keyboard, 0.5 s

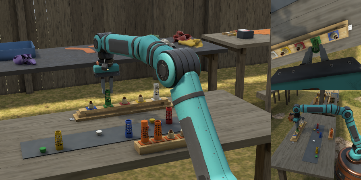R -143 520 1683, 0 100 0, -97 0 -24, 23. Camera 634, -1 30 96, 100 3 0

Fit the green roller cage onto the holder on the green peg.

> s1 z14
